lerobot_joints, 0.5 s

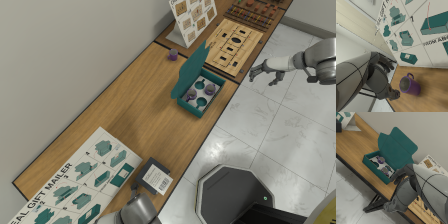R joints 5 60 -22 135 43 -66 23, 488 -300 933, 0 0 -100, 87 49 0, 66, tips 12 10 134, 25 92 136, 6 92 136, -11 43 71. L joints 58 80 -120 124 29 -93 150, 375 565 842, -21 34 -92, -36 -90 -25, 65, tips 12 -11 134, 25 -92 136, 7 -92 135, -11 -44 71. Torso joints 792. Base. Camera 368 272 1548, 36 -20 -91, -56 -83 -4
{"right_j1.pos": 4.6, "right_j2.pos": 60.0, "right_j3.pos": -22.4, "right_j4.pos": 135.5, "right_j5.pos": 43.0, "right_j6.pos": -65.5, "right_j7.pos": 23.3, "right_grip.pos": 64, "right_thumb_x.pos": 11.9, "right_thumb_y.pos": 9.6, "right_thumb_z.pos": 133.6, "right_index_x.pos": 25.2, "right_index_y.pos": 91.9, "right_index_z.pos": 135.7, "right_middle_x.pos": 6.5, "right_middle_y.pos": 91.7, "right_middle_z.pos": 135.7, "right_ring_x.pos": -11.1, "right_ring_y.pos": 43.2, "right_ring_z.pos": 71.2, "left_j1.pos": 57.9, "left_j2.pos": 80.0, "left_j3.pos": -120.4, "left_j4.pos": 124.1, "left_j5.pos": 29.4, "left_j6.pos": -93.1, "left_j7.pos": 150.1, "left_grip.pos": 62, "left_thumb_x.pos": 12.0, "left_thumb_y.pos": -10.7, "left_thumb_z.pos": 134.1, "left_index_x.pos": 25.5, "left_index_y.pos": -91.8, "left_index_z.pos": 135.9, "left_middle_x.pos": 7.1, "left_middle_y.pos": -91.5, "left_middle_z.pos": 135.4, "left_ring_x.pos": -10.8, "left_ring_y.pos": -43.9, "left_ring_z.pos": 70.8, "t1.pos": 791.9, "forward.pos": 0.0, "left.pos": 0.0, "turn_left.pos": 0.0}

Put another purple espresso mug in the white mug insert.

{"right_j1.pos": 4.6, "right_j2.pos": 60.0, "right_j3.pos": -22.3, "right_j4.pos": 135.5, "right_j5.pos": 43.0, "right_j6.pos": -65.5, "right_j7.pos": 23.4, "right_grip.pos": 64, "right_thumb_x.pos": 11.8, "right_thumb_y.pos": 9.1, "right_thumb_z.pos": 133.6, "right_index_x.pos": 25.2, "right_index_y.pos": 91.8, "right_index_z.pos": 135.7, "right_middle_x.pos": 6.8, "right_middle_y.pos": 91.5, "right_middle_z.pos": 135.6, "right_ring_x.pos": -11.1, "right_ring_y.pos": 43.4, "right_ring_z.pos": 70.8, "left_j1.pos": 55.7, "left_j2.pos": 78.2, "left_j3.pos": -120.1, "left_j4.pos": 121.2, "left_j5.pos": 28.9, "left_j6.pos": -91.9, "left_j7.pos": 151.1, "left_grip.pos": 63, "left_thumb_x.pos": 12.3, "left_thumb_y.pos": -10.4, "left_thumb_z.pos": 134.1, "left_index_x.pos": 25.5, "left_index_y.pos": -92.0, "left_index_z.pos": 135.9, "left_middle_x.pos": 7.1, "left_middle_y.pos": -91.7, "left_middle_z.pos": 135.4, "left_ring_x.pos": -10.8, "left_ring_y.pos": -43.9, "left_ring_z.pos": 70.9, "t1.pos": 792.0, "forward.pos": 0.0, "left.pos": 0.0, "turn_left.pos": 0.0}
